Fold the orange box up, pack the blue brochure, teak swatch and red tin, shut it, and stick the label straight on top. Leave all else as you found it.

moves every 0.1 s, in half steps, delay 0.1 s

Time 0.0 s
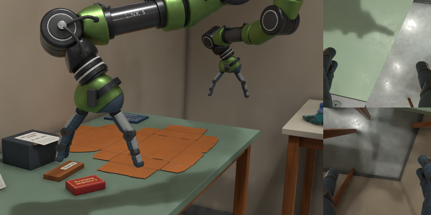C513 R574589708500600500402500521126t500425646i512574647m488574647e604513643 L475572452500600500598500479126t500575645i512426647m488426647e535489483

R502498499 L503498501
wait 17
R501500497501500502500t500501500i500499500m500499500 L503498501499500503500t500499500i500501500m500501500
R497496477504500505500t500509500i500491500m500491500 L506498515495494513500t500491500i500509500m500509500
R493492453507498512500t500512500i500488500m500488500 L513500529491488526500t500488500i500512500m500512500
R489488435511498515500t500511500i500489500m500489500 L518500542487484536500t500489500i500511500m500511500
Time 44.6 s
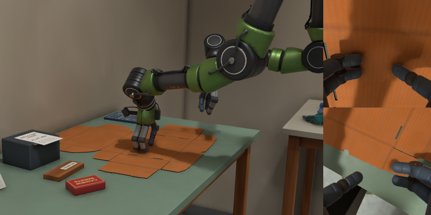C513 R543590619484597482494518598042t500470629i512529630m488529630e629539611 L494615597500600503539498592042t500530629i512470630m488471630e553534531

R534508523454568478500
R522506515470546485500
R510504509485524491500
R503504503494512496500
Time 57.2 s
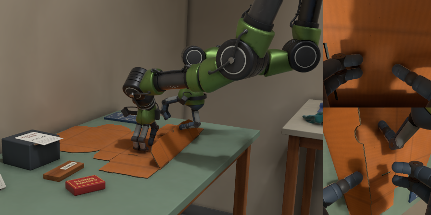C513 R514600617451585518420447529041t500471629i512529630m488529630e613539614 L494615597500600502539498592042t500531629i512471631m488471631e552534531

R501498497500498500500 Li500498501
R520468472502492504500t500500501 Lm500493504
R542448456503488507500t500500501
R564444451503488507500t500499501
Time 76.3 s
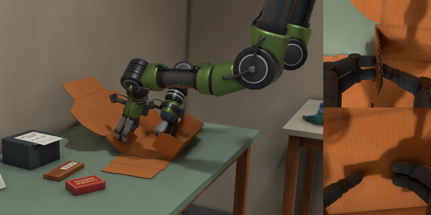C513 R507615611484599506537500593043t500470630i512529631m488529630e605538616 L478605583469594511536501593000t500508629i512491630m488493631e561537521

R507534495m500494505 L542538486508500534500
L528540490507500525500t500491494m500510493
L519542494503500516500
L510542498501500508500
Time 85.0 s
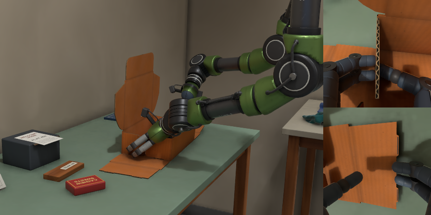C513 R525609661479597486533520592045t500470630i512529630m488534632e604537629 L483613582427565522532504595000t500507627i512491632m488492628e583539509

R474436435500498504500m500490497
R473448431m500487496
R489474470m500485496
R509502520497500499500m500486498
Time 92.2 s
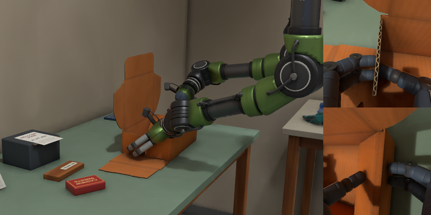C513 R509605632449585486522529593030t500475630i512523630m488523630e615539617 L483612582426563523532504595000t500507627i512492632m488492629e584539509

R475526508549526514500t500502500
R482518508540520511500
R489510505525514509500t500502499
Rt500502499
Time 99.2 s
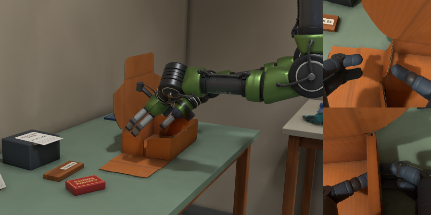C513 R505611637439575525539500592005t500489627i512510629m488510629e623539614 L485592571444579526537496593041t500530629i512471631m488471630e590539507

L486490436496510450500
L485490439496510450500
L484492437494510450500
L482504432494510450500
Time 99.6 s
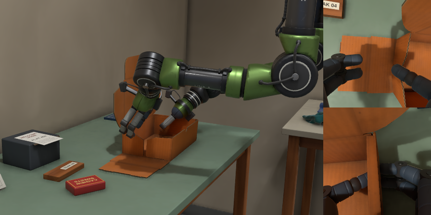C513 R505611637439575525539500592005t500489627i512510629m488510629e623539614 L484591561469591527540487591041t500530629i512471631m488471630e580539512

L480522428493510453500
L479552431496506465500
L478570440498504479500
L486570456
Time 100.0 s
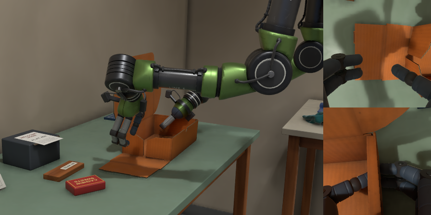C513 R505611637439575525539500592005t500489627i512510629m488511629e623539614 L481596550493597525541480589041t500530629i512471631m488471630e565538514

L490554472
L494532485
hold
hold
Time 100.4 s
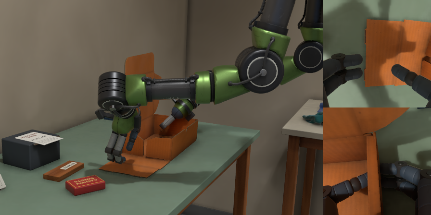C513 R505611637439575525539500592005t500489627i512510629m488511629e623539614 L479604545495597525541479589041t500530629i512471631m488471630e559537513

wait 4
L501500502
hold
hold
L500518504
L500534504499502498500
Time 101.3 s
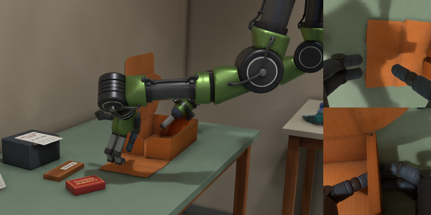C513 R505611637439575525539500592005t500489627i512510629m488511629e623539614 L479605545495597525541479589041t500530629i512471631m488471630e559537513

L499542507
L498540505
L499536507
L502532506
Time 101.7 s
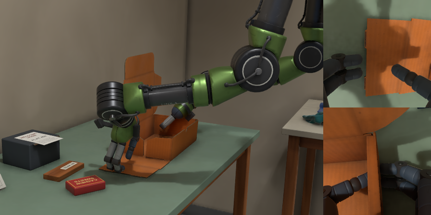C513 R505611637439575525539500592005t500489627i512510629m488511629e623539614 L479611546496597524541479589041t500530629i512471631m488471630e557537513

L504522509
L506512513
L507504517
L508502518
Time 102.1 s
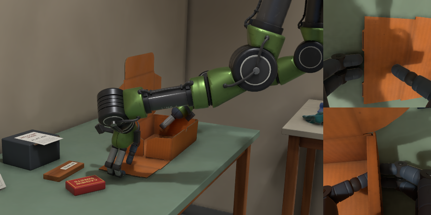C513 R505611637439575525539500592005t500489627i512510629m488511629e623539614 L479614547496597524541479589041t500530629i512471631m488471630e556537514

Lm500499501
L504500509
L503490507
L504476509501500502500i500503499m500502501
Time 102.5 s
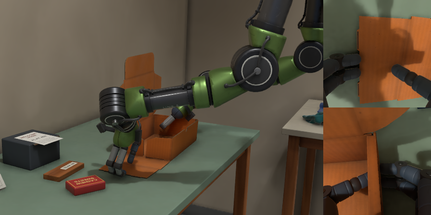C513 R505611637439575525539500592005t500489627i512511629m488511629e623539614 L480614548496597524541480589044t500530629i512469631m488469630e557537514

L506460513m500503500
L511446519i500505498m500505499
L514436533503502503500i500501500
L522430547503502503500m500509498
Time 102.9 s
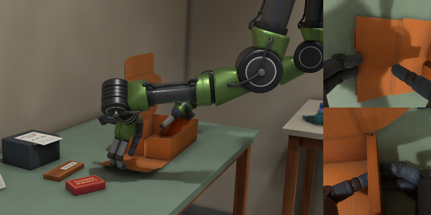C513 R505611637439575525539500592005t500489627i512511629m488511629e623539614 L481608550495597524541480589045t500530629i512472630m488464632e559537514

L529436564m500512497
L528448566503500503500m500515497
L513476529503500501500m500517497
L493504479501500497500m500515498
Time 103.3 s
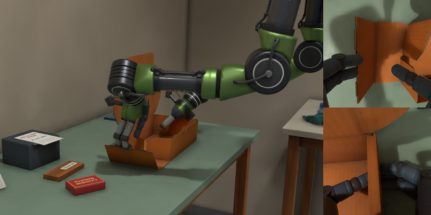C513 R505611637439575525539500592005t500489627i512511630m488511629e622539614 L484597558493597525543481588043t500530629i512471631m488468630e564538515

L477532442m500510499
L470548430m500500501
L475560441m500494502
L482566458m500492502
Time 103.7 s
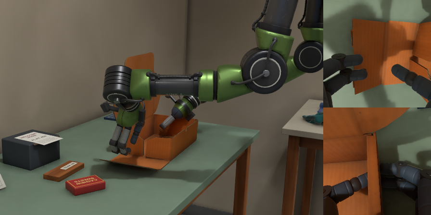C513 R505611637439575525539500592004t500489627i512511629m488511629e623539614 L481602551494597525542479588038t500530629i512471631m488478629e562538514

L490564476
L496556491
L503538507
L509518520
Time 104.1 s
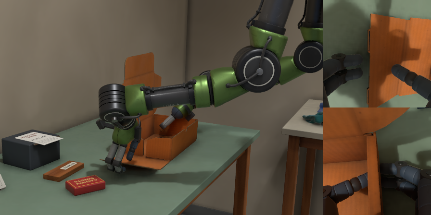C513 R505611637439575525539500592004t500489627i512511629m488511629e623539614 L479612547494597525542479588041t500530629i512471631m488471630e558537513

L513506529
L515498535
L514484533501500502500
L514466533502500504500
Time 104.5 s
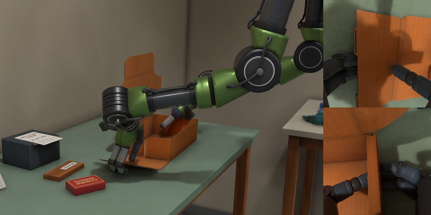C513 R505611637439575525539500592004t500489627i512511629m488511629e623539614 L481613551494597525542480588041t500530629i512471631m488471630e558537514

L516446532504500505500
L517430534506500504500
L520420541508500503500
L524418551508502503500
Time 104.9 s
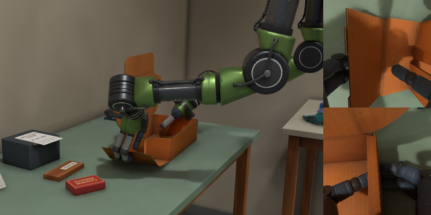C513 R505611637439575525539500592004t500489627i512511629m488511629e623539614 L483605556492596527543479588042t500530629i512471631m488471630e563538514

L526422561509502505500
L532428569509502505500i500501499
L535438576511502506500
L537448582511502506500
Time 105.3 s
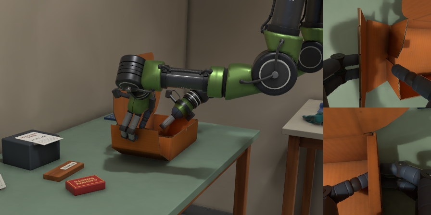C513 R505611637439575525539500592004t500489627i512511629m488511629e623539614 L488592566490594531544476587042t500530629i512470631m488471631e569539514

L540462587513502505500
L540474589515502504500i500501499
L541492591516504502500i500501500
L540508589518504501500
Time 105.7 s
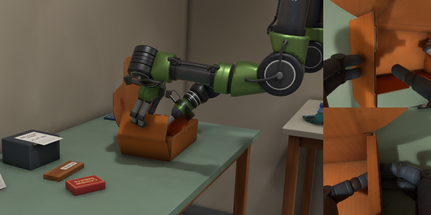C513 R505611637439575525539500592004t500489627i512511629m488511629e623539614 L494586580487592538546472584042t500530629i512471630m488470630e573539514

L537528580517506499500m500501500
L530546565516504497500
L520554541514504496500i500499500
L512554523511504495500m500501501
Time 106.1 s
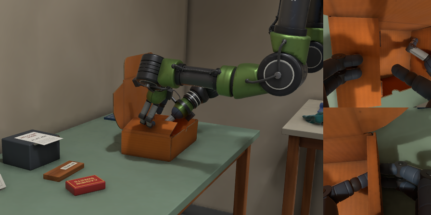C513 R505611637439575525539500592004t500489627i512511629m488511629e623539614 L499590592489588546548464580041t500530629i512472630m488471630e574539514

L505540511509502496500
hold
L500514500504500498500
hold
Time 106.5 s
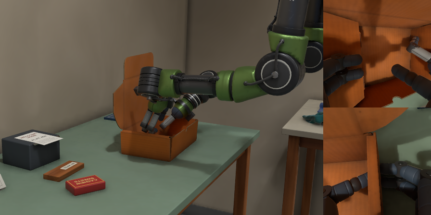C513 R505611637439575525539500592004t500489627i512510629m488511629e623539614 L501596595491586549548460578041t500530629i512471630m488473630e573539515

Lm500498501
Lm500497501
L496488486t500495500i500505500m500504501
L490460467503500501500
L479440441505500502500
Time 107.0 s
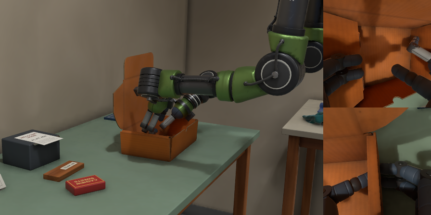C513 R505611637439575525539500592004t500489627i512510629m488511629e623539614 L501596594491586550548460578039t500529629i512471630m488474630e573539515

L465436419508500503500t500500501i500500501m500501500
L455444404508502503500t500497499i500502500m500503499
L447456397509502505500t500492497i500505498m500506498
L443468394507502506500t500488494i500509497m500508497
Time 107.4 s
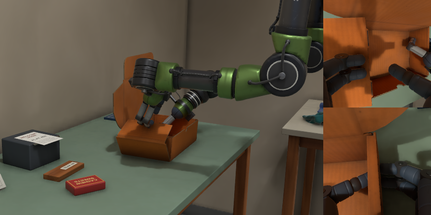C513 R505611637439575525539500592004t500489627i512511629m488511629e623539614 L496586583490584553549458576032t500525629i512475631m488478630e574539514

L443480392t500490496m500506498
L449500396502500504500t500505503i500499502m500495502
L455530406i500496502
L467556429
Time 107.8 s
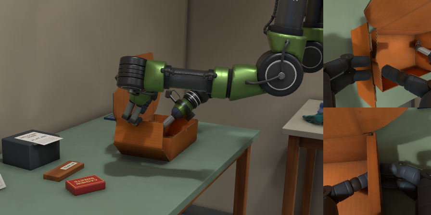C513 R505611637439575525539500592004t500489627i512511629m488511629e623539614 L487582567488582556551457574015t500515625i512482628m488484628e570539513

L480576459
L497574493506504498500t500501500m500499500
L511556526517508493500
L521532550526512489500
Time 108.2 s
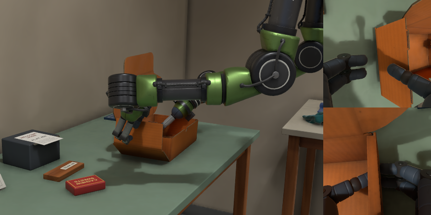C513 R505611637439575525539500592004t500489627i512511629m488511629e623539614 L483592558488582557551456574029t500524630i512478630m488477631e565538513

L527512567529514487500
L530500574528512488500
L531496578524510490500
L532500575
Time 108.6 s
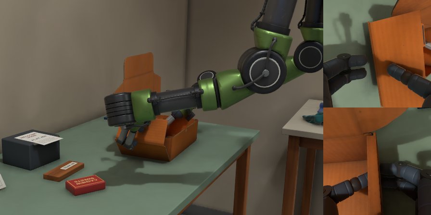C513 R505611637439575525539500592004t500489627i512511629m488511629e623539614 L487596567497573569553443563028t500523629i512478630m488477631e561538513

L533508571500500500500
L524518557483492507500
L513526540468486516500t500501501
L498532527460480524500
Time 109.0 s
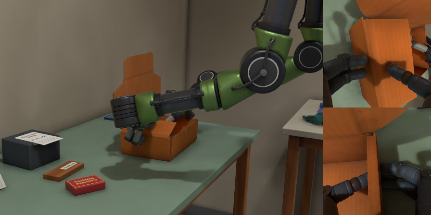C513 R505611637439575525539500592004t500489627i512511629m488511629e623539614 L492597579499571571553440560029t500523629i512478630m488477631e563538515

L488538518457476532500
L481542517459474537500
L477542517462474543500t500499500
L474538515465474545500
